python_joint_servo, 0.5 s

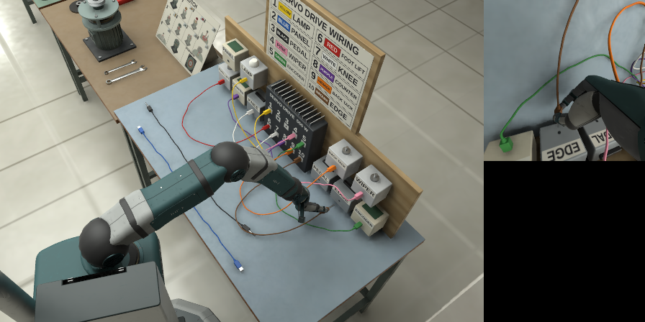R joints 72 69 80 -1 -134, 235 -653 853, -18 -87 -47, 50 33 -80, 4, tips 16 33 124, 16 59 126, 7 45 63. Torso joints 766. Base. Camera -437 -212 2158, 58 -13 -80, -22 -98 0
arm.servo_j([1.257, 1.211, 1.397, -0.010, -2.331])
arm.gripper.move(0.004)
arm.move_thumb(0.016, 0.033, 0.124)
arm.move_index(0.016, 0.059, 0.126)
arm.move_middle(0.007, 0.045, 0.063)
torso.move(0.766)
base.move(0.000, 0.000, 0.000)

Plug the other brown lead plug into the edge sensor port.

arm.servo_j([1.257, 1.243, 1.299, 0.080, -2.348])
arm.gripper.move(0.000)
arm.move_thumb(0.018, 0.041, 0.122)
arm.move_index(0.017, 0.052, 0.124)
arm.move_middle(0.007, 0.045, 0.064)
